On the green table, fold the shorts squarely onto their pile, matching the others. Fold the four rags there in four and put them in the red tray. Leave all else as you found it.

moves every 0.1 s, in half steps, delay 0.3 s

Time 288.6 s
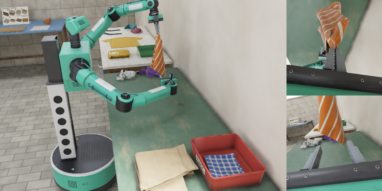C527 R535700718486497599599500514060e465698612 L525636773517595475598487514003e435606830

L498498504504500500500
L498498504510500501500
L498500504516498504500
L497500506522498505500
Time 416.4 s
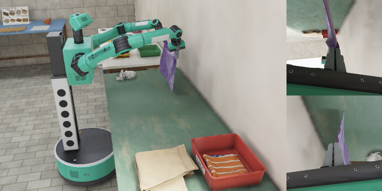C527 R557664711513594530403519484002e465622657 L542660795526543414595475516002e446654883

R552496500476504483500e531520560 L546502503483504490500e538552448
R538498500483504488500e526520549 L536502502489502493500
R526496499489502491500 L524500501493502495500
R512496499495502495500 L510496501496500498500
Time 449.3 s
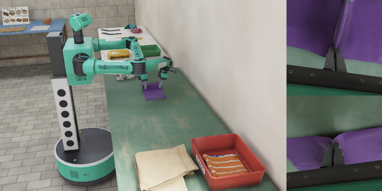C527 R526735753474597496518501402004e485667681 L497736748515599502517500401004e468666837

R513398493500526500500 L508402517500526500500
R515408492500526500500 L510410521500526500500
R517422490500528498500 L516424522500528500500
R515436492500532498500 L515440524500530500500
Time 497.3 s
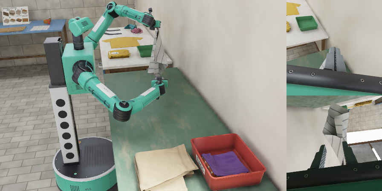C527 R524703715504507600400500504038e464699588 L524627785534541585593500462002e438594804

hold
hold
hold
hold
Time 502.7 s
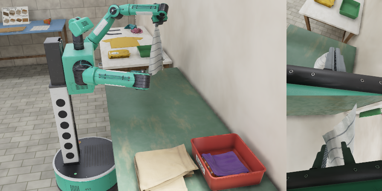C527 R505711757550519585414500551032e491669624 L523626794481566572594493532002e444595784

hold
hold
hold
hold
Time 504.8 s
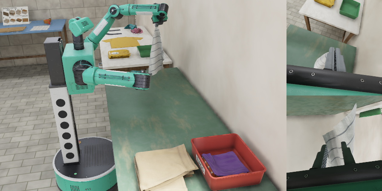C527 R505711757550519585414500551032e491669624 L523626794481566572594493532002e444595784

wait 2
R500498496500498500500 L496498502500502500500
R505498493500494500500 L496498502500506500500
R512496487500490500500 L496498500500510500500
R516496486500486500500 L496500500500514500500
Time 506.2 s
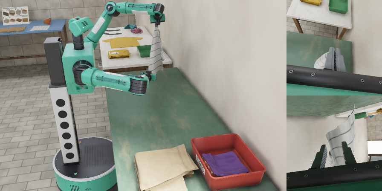C527 R514710750528520594404500528035e485674610 L523627794498566575599493509002e436590791

R524496505500478500500 L496498504500522500500e488500533
R523496507500478500503 L498500502500522500500e495506540
R523496507500478500500 L498500502500522500500
R525494507500478500500 L498498502500522500500
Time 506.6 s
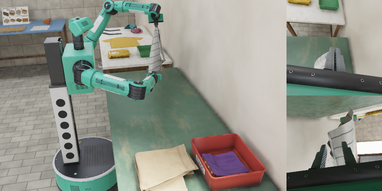C527 R520709749513521597401500513035e484682609 L523626794510567574599493493002e432588797

R523496507498480500500 L496498500500520498500
R523496507498480500500 L496498502500520498500e494508536
R525496509500478500500 L496498502500522500500
R527498509500478500500 L498500504498522502500
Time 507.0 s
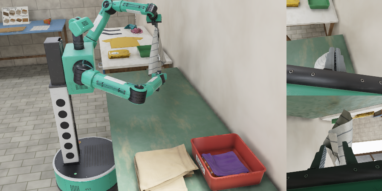C527 R526709750496521598400500495038e486687615 L523627794523567571597493475002e429587804

R525496511498480500500 L498498502498522500500e496512536
R523496511498480500500 L498498500500522500500e501520542
R523496513498482500500 L498498500500520500500
R521496510500484500500 L498498502500516500500
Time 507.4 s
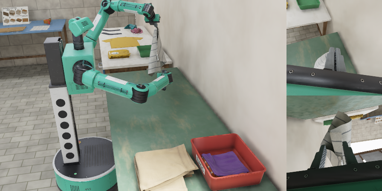C527 R531708752482522596402500482038e489689624 L523627794532567567592493462002e426589812

R513496508500488500500 L496498500500512500500
R507496505500492500500 L496498500500508500500
hold
R500498500
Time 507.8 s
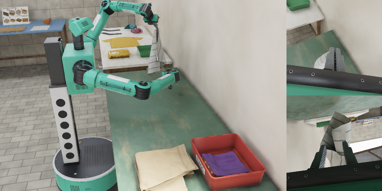C527 R536708754470522593405500469038e492689633 L523627795541567562587493450002e425591818

hold
hold
hold
hold
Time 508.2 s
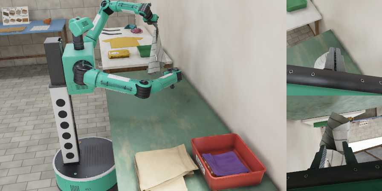C527 R537708755467522592406500467038e493688635 L523627794542567561585493448002e425591818

L496498498
hold
hold
hold
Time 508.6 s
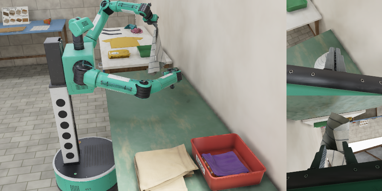C527 R537708755468522592406500467038e493688635 L523627794542567561585493448002e425591818

hold
hold
hold
hold
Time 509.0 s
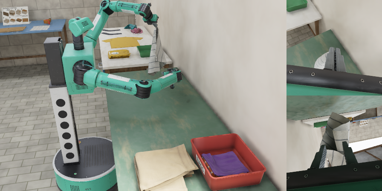C527 R537708755468522592406500467038e493688635 L523627794542567561585493448002e425591818

hold
hold
hold
hold
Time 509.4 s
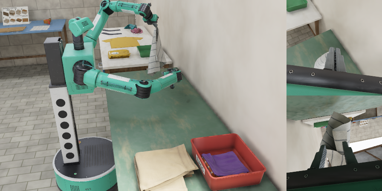C527 R537708755468522592406500467038e493688635 L523627794542567561585493448002e425591818

R496498500500504500500 L498498500500498498500
R492498501500508500500 L498498500500496498500
R488498503500514500500 L496496498500492500500
R486500502500518500500 L496496498500488500500
R483500504500524498500 L496498498500484500500
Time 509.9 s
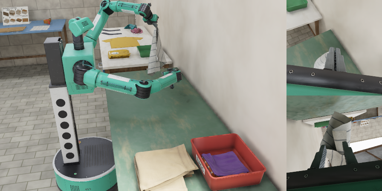C527 R536708755471522593404500471038e492688633 L523627794541567562586492450002e425591818

R481500504500528498500 L498498500500480500500
R479498506502528500500 L498498500500480500500
R479498506502528500500 L498498500502480500500
R479498506500530500500 L496498502502480500500
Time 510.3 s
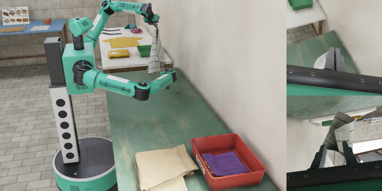C527 R534708756486522596401500486038e490688625 L523627794534567566591493460002e428591814

R479498504500530498500 L496498502500478500500
R479498504500528498500 L496498502500480498500
R479498506502528500497 L498498500500480498500
R479498506502528500497 L498498500500480500500
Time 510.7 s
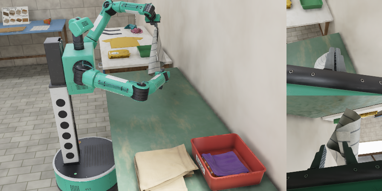C527 R530708757507522597400500507038e489684619 L523626794524567570596493474002e431591809

R479498506500528500500 L498498500500480500500
R481496506500526498500 L496498502500482500500e519506474
R485498504500522498500e509452523 L496498502500484500500e510504483
R488500503500516500500 L496498500500488500500
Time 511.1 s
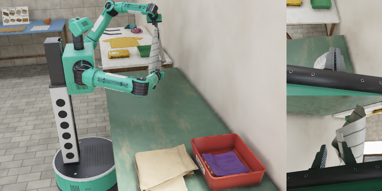C527 R526709758526521594404500527035e490673619 L523627794514567573599493488002e435592804

R492498503500512500500 L498498500500492500500
R496498502 L498500502500496500500
hold
hold
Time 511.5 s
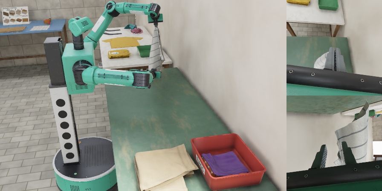C527 R524709759538521590408500539035e491665623 L523626794507567574600493497002e437593801

R496498500
hold
hold
hold
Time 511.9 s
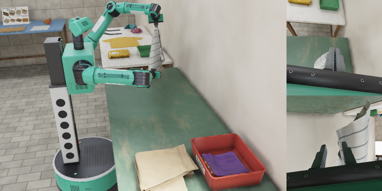C527 R523709759539521590408500540035e491665623 L523627794507567574600493497002e437593801

hold
hold
hold
hold
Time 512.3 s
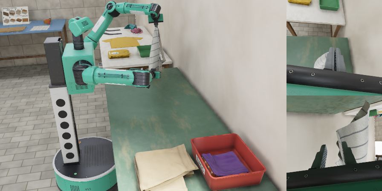C527 R523709759539521590408500540035e491665623 L523627794507567574600493497002e437593801

hold
hold
hold
hold
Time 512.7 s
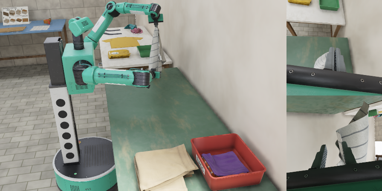C527 R523709759539521590408500540035e491665623 L523627794507567574600493497002e437593801

hold
hold
hold
hold
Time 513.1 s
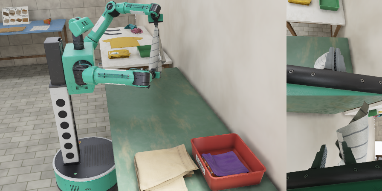C527 R523709759539521590408500540035e491665623 L523627794507567574600493497002e437593801

hold
hold
hold
hold
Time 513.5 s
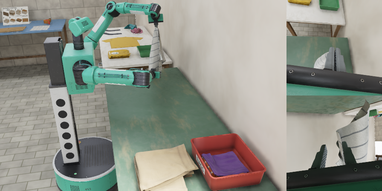C527 R523709759539521590408500540035e491665623 L523627794507567574600493497002e437593801

hold
hold
hold
hold
